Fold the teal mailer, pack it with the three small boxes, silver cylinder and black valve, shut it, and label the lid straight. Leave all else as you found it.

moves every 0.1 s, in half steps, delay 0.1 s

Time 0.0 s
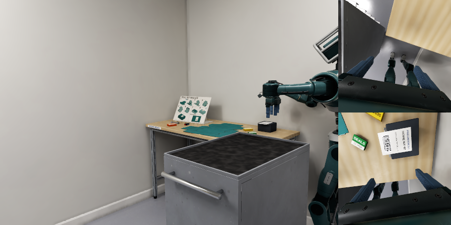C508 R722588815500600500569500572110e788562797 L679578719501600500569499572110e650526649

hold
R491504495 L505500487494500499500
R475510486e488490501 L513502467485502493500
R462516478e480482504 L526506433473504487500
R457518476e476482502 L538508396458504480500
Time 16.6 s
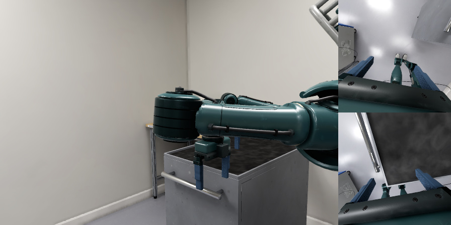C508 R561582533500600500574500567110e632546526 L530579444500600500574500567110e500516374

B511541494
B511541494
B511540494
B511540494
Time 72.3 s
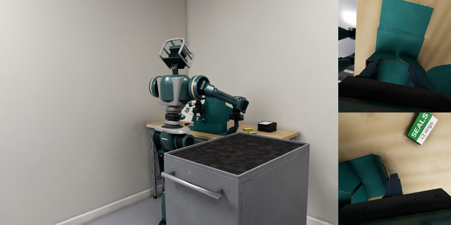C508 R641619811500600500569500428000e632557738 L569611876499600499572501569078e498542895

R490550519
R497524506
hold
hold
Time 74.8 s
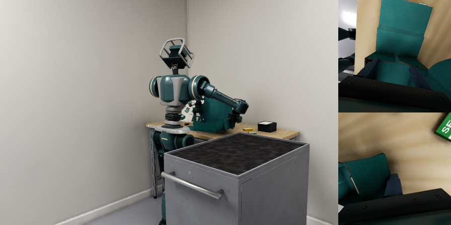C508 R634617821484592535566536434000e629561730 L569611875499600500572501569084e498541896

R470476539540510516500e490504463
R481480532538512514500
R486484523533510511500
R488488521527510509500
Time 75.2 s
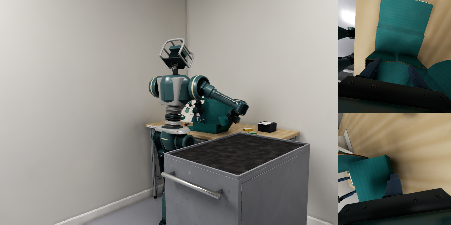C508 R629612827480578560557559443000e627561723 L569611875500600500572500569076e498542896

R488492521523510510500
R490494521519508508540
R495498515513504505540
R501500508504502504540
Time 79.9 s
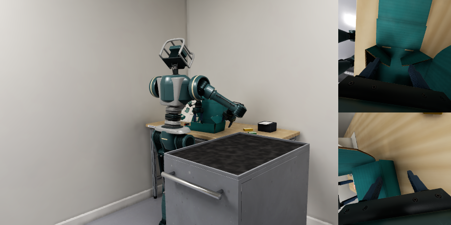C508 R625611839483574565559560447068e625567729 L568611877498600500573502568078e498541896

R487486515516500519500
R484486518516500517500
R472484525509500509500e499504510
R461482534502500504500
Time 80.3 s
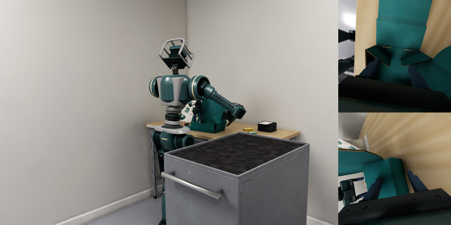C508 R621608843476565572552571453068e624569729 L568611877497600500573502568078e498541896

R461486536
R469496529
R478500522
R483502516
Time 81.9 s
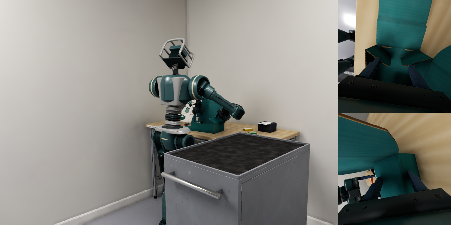C508 R613606850475565572552571453069e624571735 L568611877498600500573502568078e498541896

R497510508484500481500
R497512506482500482494
R496514504480500478500
R496514504480498476500
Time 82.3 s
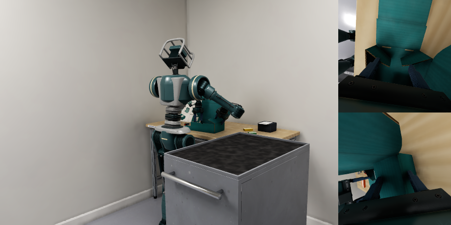C508 R612608850484575564560559446064e625570741 L568611877498600500573502568078e498541896

R498516504478498476500
R498516504478500476494
R500516502480500476500
R500516502482500478500
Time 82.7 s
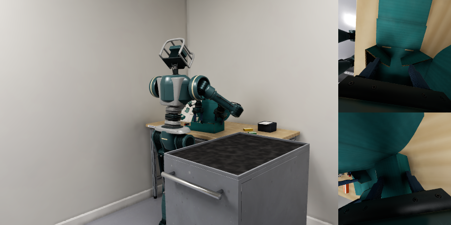C508 R612610851498586551569538438057e625569749 L568611877498600500573502568078e498541896

R500518502482500480500
R502516502482500480491
R502518500482500480500
R500518502484500483500
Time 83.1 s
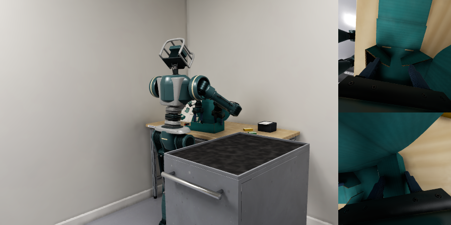C508 R612613851512591539573518434049e624569757 L568611877498600500573502568078e498541896

R502520500486500485500
R504522500487500487494
R504528498491500491496e495498515
R502534500498498498479
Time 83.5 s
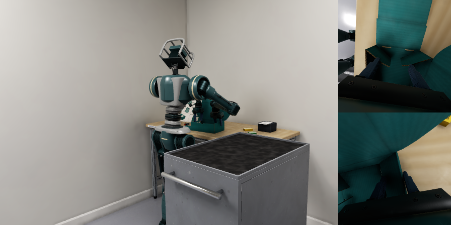C508 R613616850524593529574502433043e622568764 L568611877498600500573502568078e498541896

R506528495
R509520493
R508518495500500502500
R507520493498500500490
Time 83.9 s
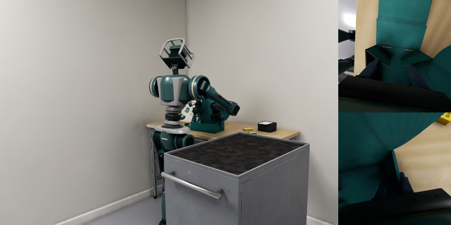C508 R614620849525593528575499434027e622569763 L568611877498600500573502568078e498541896

R513526491496500496500
R517528490493500495500
R517524490493500495500
hold
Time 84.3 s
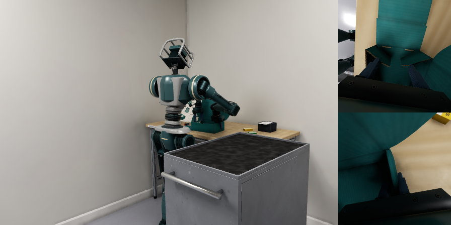C508 R616624848527593526575496434018e622569762 L568611877498600500573502568078e498541896

R510508495496502498500
hold
R508506497498502500503
hold
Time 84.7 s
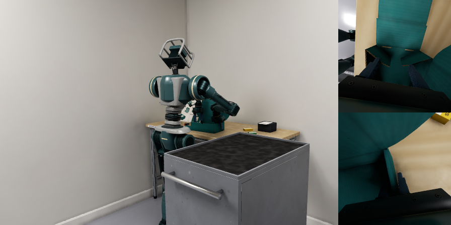C508 R616624848528593525575495434018e622569762 L568611877498600500573502568078e498541896

hold
R500502502500500500500 L502502502
hold
R502500500
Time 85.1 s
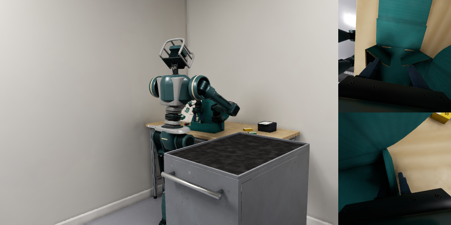C508 R616625848527593525575496434022e622569762 L568611877497600500573502568078e498541896

hold
L498504500
hold
hold
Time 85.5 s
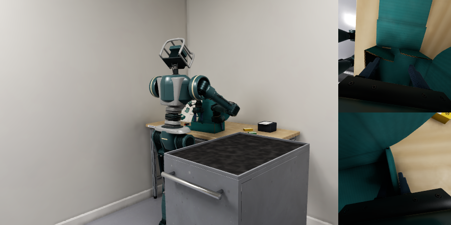C508 R616625848527593525575496434021e622569762 L569611877497600500573502569078e498541896

hold
R506502499 L496512498
R508504499500500498500 L494520499502500500500
L494522499
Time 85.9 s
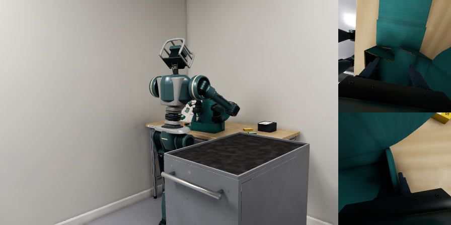C508 R616625848527593525575496434022e622569762 L568611877498600500573502569078e498541896

R506502499500500498497
hold
hold
R504502500
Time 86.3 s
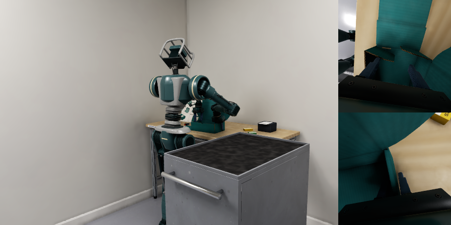C508 R617625847528593525575495434022e622569762 L568611877497600500573502569077e498541895

hold
hold
R504502500498502498500
hold
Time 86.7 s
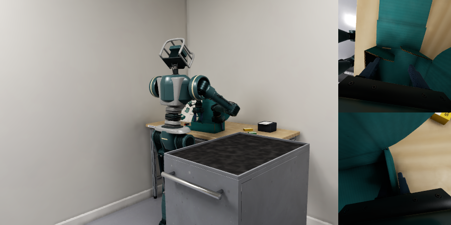C508 R617625847528593525575496434020e622569762 L568611877497600500573502569077e498541895

hold
hold
R506502499500500500497
hold
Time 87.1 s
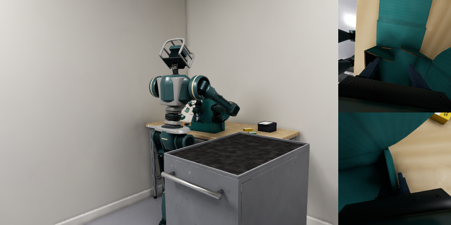C508 R617625847528593525575495434019e622569762 L568611877497600500573502569077e498541895

R506502497500500498497
R508502497500500498497
hold
R508502497498502498497
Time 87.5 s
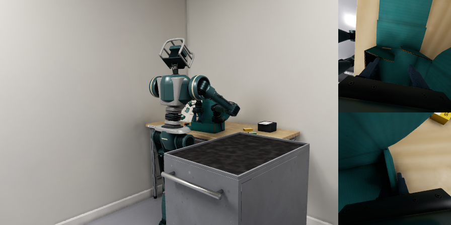C508 R617625847528593525575496434016e622569761 L568611877497600500573502569077e498541895

hold
R506502499498500498497
hold
R508504499500502498497
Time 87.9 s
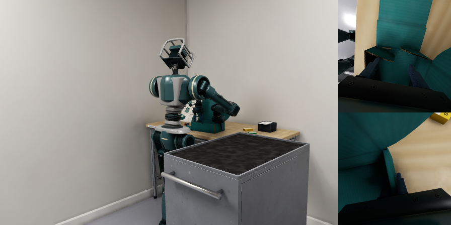C508 R617625847528593525575495434013e622569762 L568611877497600500573502569077e498541895

R508510497
R508516497
R508524497498500498500
R506530497498500498497
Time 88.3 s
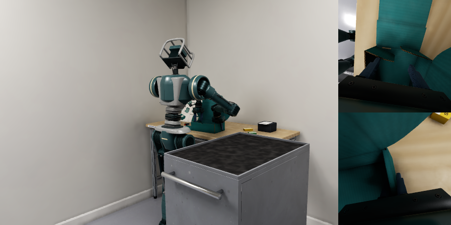C508 R617625847528592526575496434011e622570761 L568611877497600501573502569077e498541895

R506536497496500498507
R506542497496500498507
R506542497
R506540497498500496510
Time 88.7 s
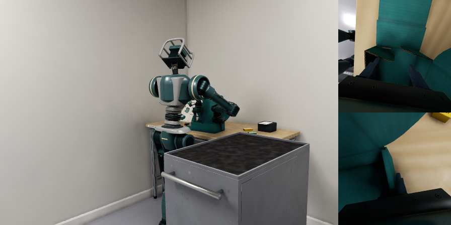C508 R617626847527593525575496434011e621570761 L568611877498600501573501569077e498541895

R508538497498500496504
hold
hold
hold
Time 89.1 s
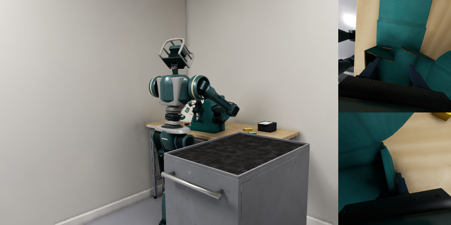C508 R617627847527593524575496433015e621570762 L568611877498600501573501569077e498541895

hold
hold
hold
hold
hold
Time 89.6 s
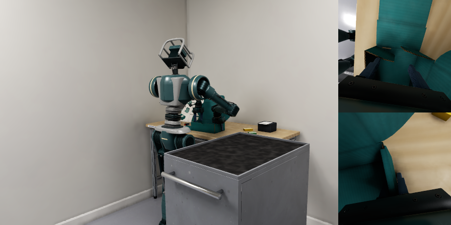C508 R617627847527593524575496433015e621570762 L568611877498600501573501569077e498541895

hold
hold
hold
hold
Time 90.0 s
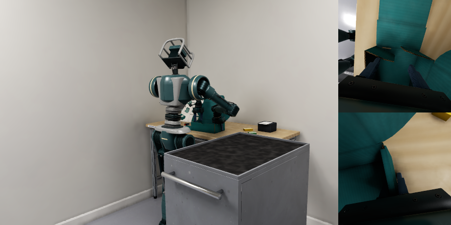C508 R617627847527593524575495434015e621570762 L568611877498600501573501569077e498541895

hold
hold
R506528501504500498485 L494510501
R506522501 L494496501
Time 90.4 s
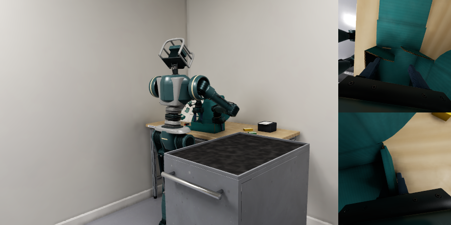C508 R617627847527593524575496434015e621570762 L568611877498600501573501569077e498541896

R506518501504500500500 L496476500
R506510501506498499500 L500456502
R504504502 L500456504
R504500502506498497500 L500468504
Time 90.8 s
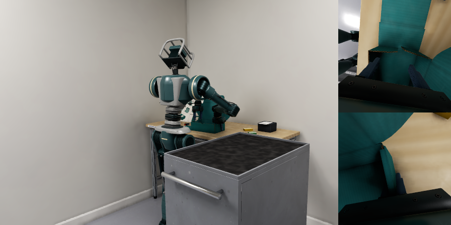C508 R617627847524594526574499433009e622570761 L567606877498600501573501569078e497539896

R504498500 L500482502
R506500497
R511504493502500500500
R517504486
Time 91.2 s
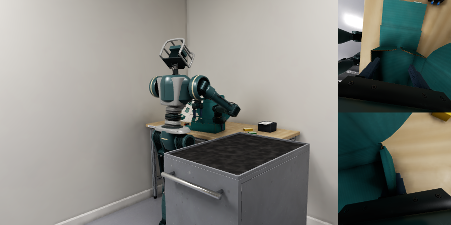C508 R618626847525593527575500434009e622570759 L567602877498600501573501569078e496537897

R519504484
R519502484
R519504484
R517504484
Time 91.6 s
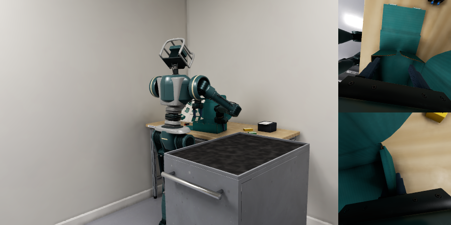C508 R622626843525593527574500433009e624569755 L567602877498600501573501569078e496537897

R513504489
R509504493
R506516497e502498496
R502526500 L498502502500500500460
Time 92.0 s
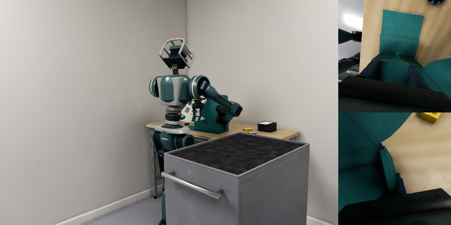C508 R624626841524593527574500433009e625569753 L567602877498600501573501569078e496537897

R502526500 L489506511500500500460
L477514526500500502460
L455522549500504502460
L440528562498508500460
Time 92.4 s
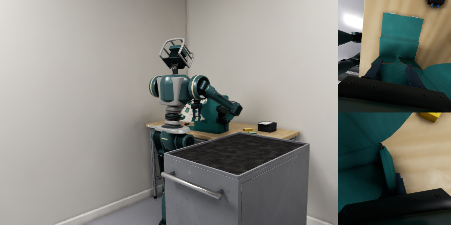C508 R624627841523594526574500433009e625568754 L564603880497600501573501569059e494537897

L440528560498522500460
L449524551498538500460
L462520540500552500500
L471518531500562500500
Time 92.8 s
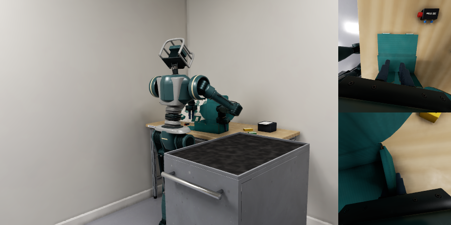C508 R624627841523594526574500433009e625568754 L551609893498600501585502552018e478537899

L477518526498566500500
L477518526498568500500
L477516526498568498500
L477516526498568498500
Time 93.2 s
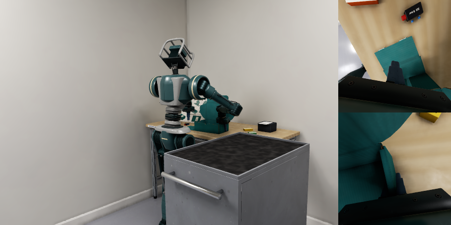C508 R624627841523594526574500433009e625568754 L546612898498600501599501513000e474537898

L475518527498568500500
L474518525500568500500e484492500
L476522524500564500500
L480526524498558500500
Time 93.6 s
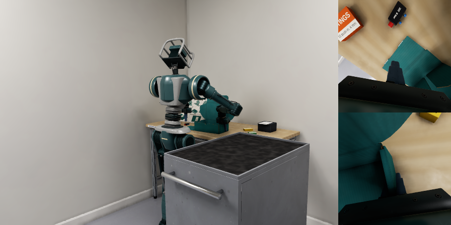C508 R624627841523594526575500433009e625568754 L540615903500600501593500464000e469537898

L484542520498544500500
L487556513500530500500
L493560507
L498552504500504500500
